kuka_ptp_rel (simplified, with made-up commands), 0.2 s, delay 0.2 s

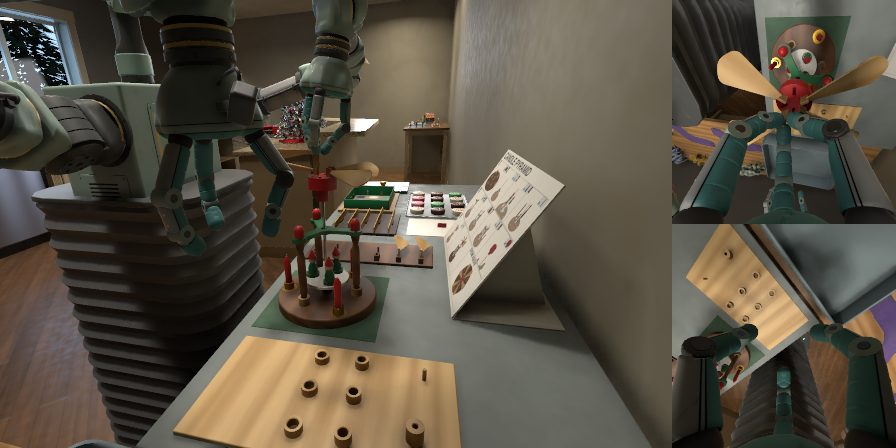R joints 122 64 -103 109 -117 126 -17, 421 -365 286, 1 -2 -100, -95 -32 -1, 67, tips 0 -42 147, 36 21 146, -37 21 147. L joints 106 10 -77 88 -108 126 70, 420 -35 326, -18 -11 -98, 84 49 -21, 4, tips 0 12 146, 8 -4 147, -7 -4 147. Torso joints 385. Base. Camera 614 -660 401, -24 91 -33, 97 24 -4

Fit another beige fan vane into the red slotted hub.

R: GRIP(68.5)
L: PTP_REL {A1 -0.12, A2 0.04, A3 -0.01, A4 0.14, A5 -0.03, A6 -0.10, A7 0.12}
L: GRIP(0.0)
